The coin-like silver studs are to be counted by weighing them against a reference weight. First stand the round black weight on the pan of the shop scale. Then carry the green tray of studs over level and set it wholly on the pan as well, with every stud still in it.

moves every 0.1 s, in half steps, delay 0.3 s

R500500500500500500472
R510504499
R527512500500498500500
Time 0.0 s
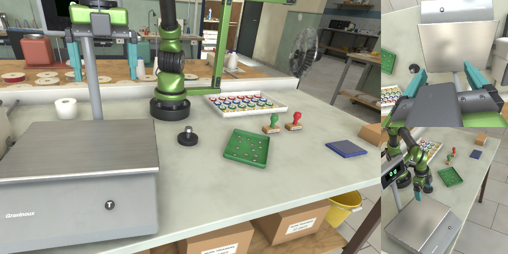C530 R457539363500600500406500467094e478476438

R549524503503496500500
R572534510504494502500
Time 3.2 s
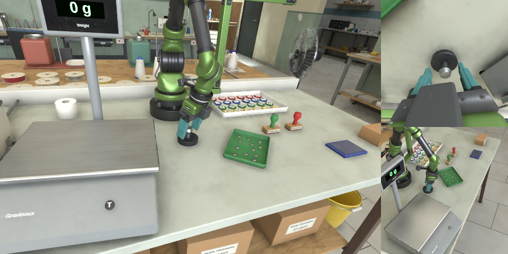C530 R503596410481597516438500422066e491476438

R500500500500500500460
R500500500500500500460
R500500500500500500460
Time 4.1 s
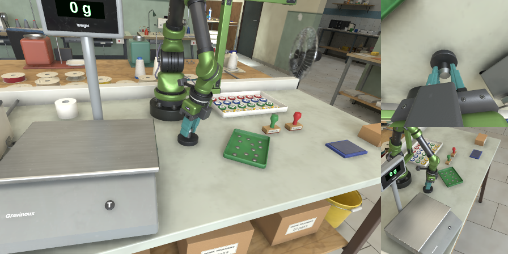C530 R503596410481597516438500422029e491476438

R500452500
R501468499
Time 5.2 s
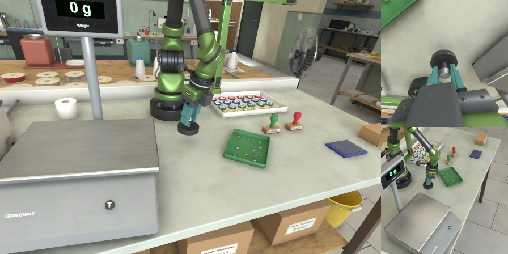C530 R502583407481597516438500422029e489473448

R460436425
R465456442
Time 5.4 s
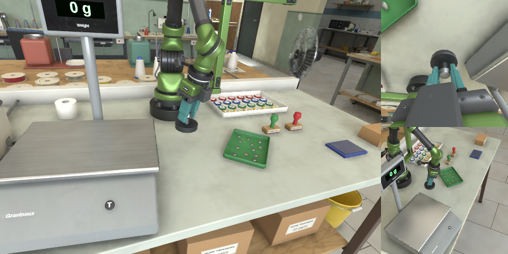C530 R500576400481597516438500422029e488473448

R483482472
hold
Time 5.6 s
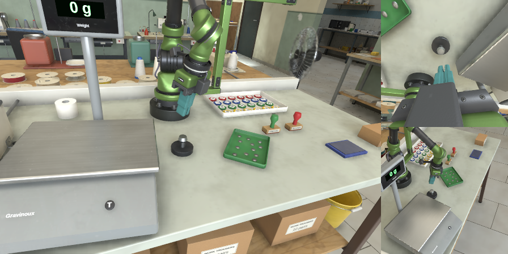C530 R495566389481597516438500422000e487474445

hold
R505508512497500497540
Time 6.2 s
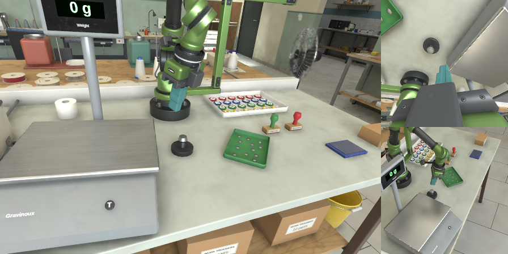C530 R492563384482597515438500422000e487474444

R516542523484502480533
R511542515488500487500
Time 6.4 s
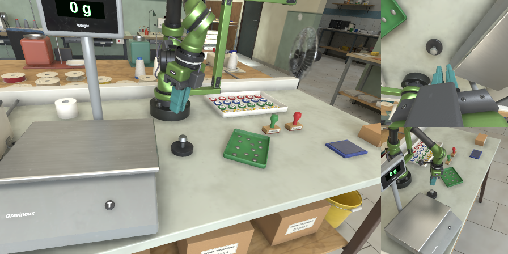C530 R494566388486598512438500422019e486473448

R507540507493500493500
R503532503497500494500
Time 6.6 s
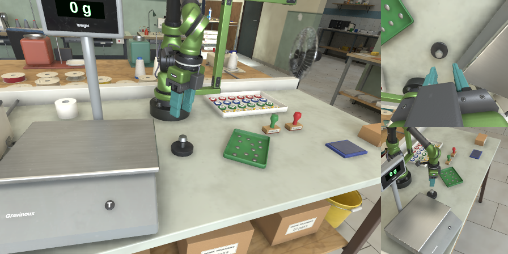C530 R497570392494600505437500422048e486472454

R501522501
hold
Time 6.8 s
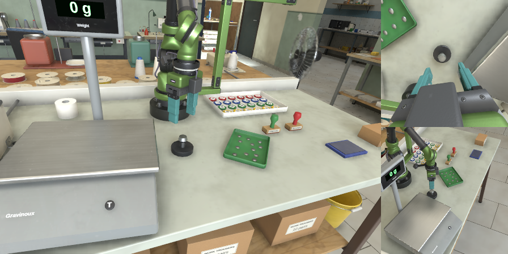C530 R498575393500600500437500422066e486472455

hold
hold
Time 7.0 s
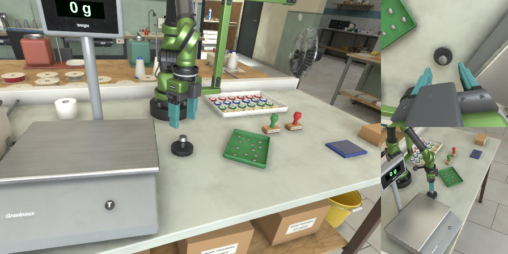C530 R498578394502600499437500422066e486472454

hold
hold
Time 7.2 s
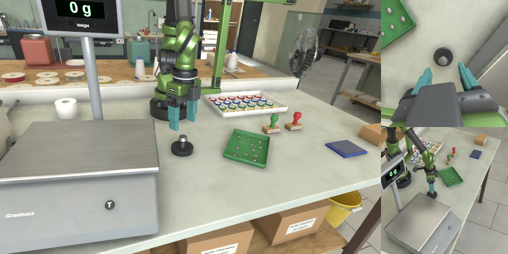C530 R498580394502600499437500422066e486472453

R501520501
R506542503
R507560505
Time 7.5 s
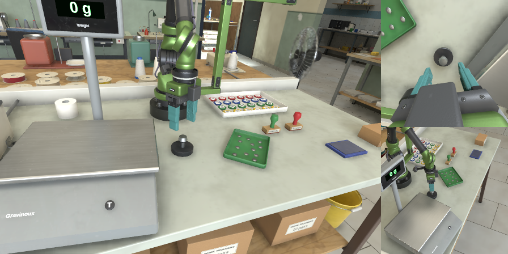C530 R498580394502600499437500422066e486472453

R506564503
R501552501
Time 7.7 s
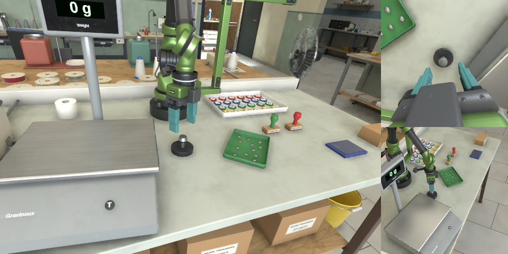C530 R499583394502600499437500422066e486472452

R500534500
R500516500
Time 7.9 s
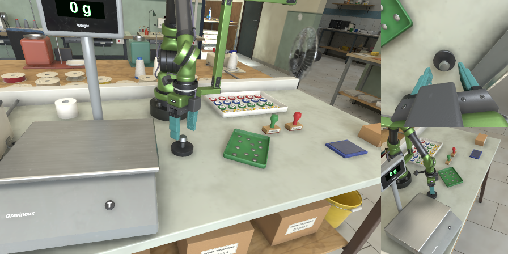C530 R499590394502600499437501422066e486473447

hold
R500500500
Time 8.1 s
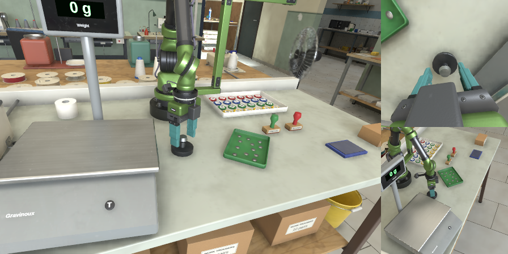C530 R499595394502600499437501422066e487475441

hold
R500500500500500500460
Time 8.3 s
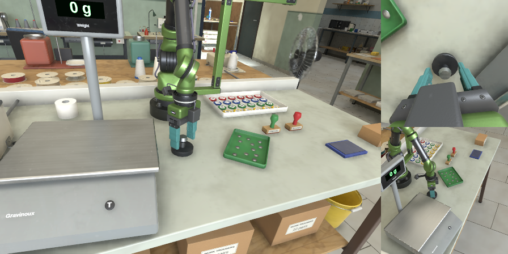C530 R499596394502600499437500422066e487475439

R500500500500500500460
R500500500500500500460
R500500500500500500460
R500500500500500500460
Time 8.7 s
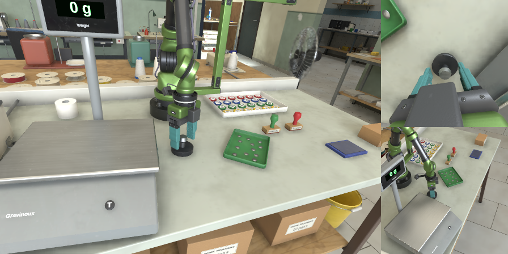C530 R499596394502600499437500422065e487475439

R500500500500500500470
hold
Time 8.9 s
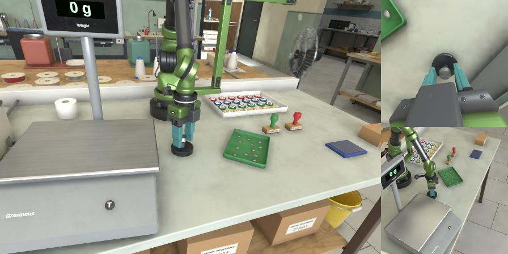C530 R499596394502600499437500422037e487475439

hold
R500496500
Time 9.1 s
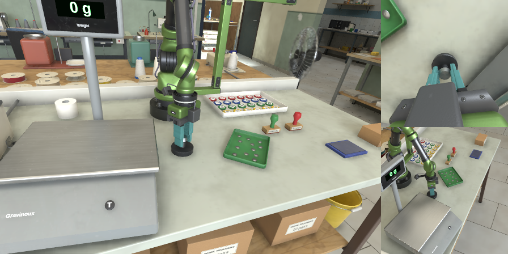C530 R499596394502600499437500422030e487475439

R500480500
R500460500
R501452499
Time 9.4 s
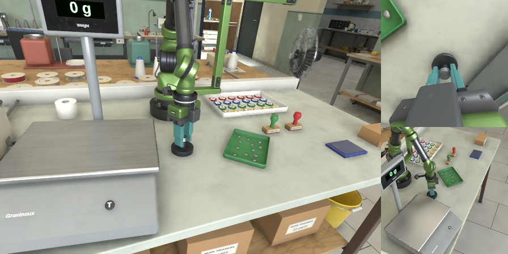C530 R499596394502600499437500422029e487475439

R501452499
R500468500
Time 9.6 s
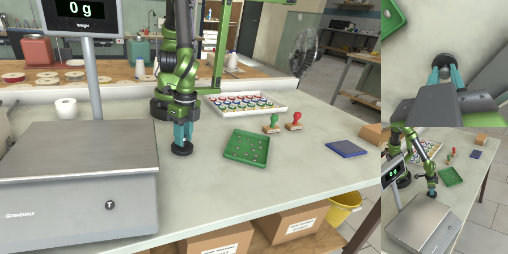C530 R499595395502600499437501422029e487475440

hold
hold
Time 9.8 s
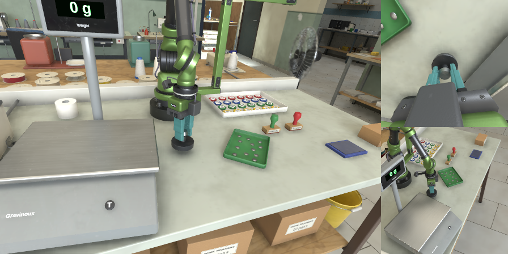C530 R499590395502600499437501422029e486474445

hold
R499482490500508500500
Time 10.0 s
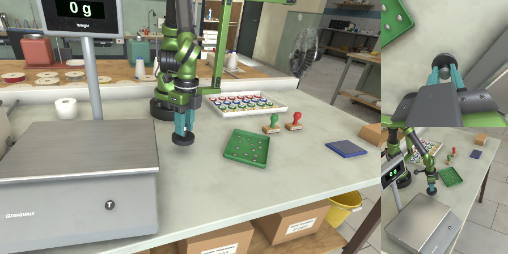C530 R500586395502600499437500422029e486473449

R498464480500520500500
R497444467499536501500
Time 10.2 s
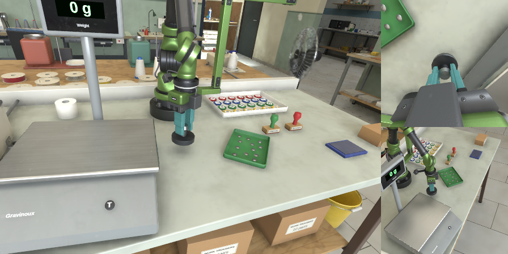C530 R499586395502600499437500422029e486473448

R496430460500552500500
R488418449500562500500
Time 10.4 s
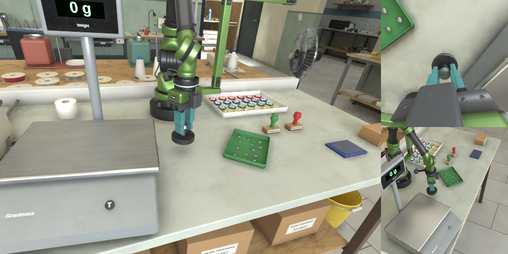C530 R499584393502600499434501425029e486473449

R477414443500566500500
R460420433499566499500
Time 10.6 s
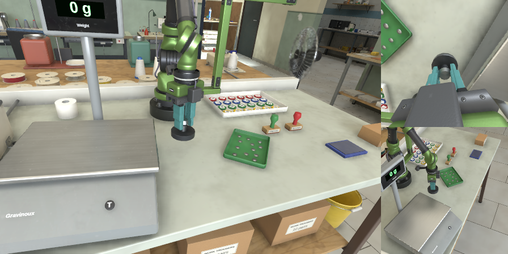C530 R499577390501600499423500437029e486473451

R442432426497566500500
R431458425499566501500
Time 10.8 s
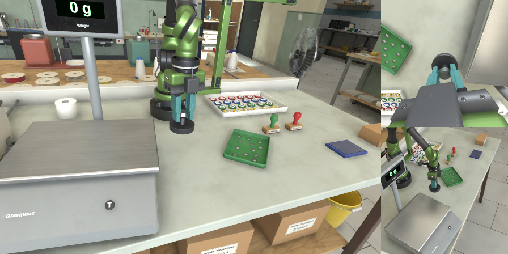C530 R496566382501600499407500463029e486472451

R426484426500566500500
R429504432500560500500
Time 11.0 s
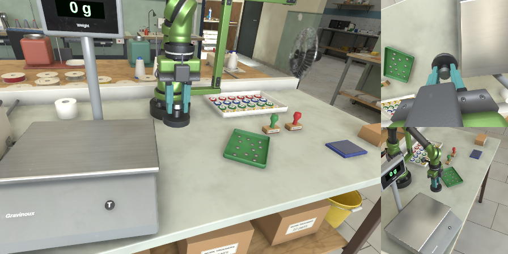C530 R492560376501600498402501482029e485473450

R434516438499552501500
R444526446499544501500
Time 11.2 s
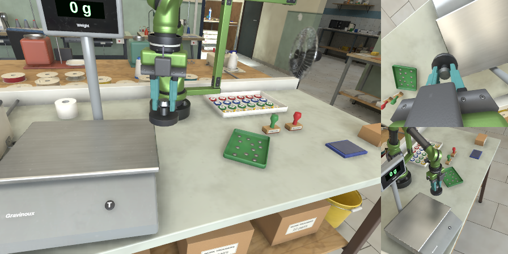C530 R484557368500600498400500507029e485474445

R455532457500536500500
R473536474499522499500
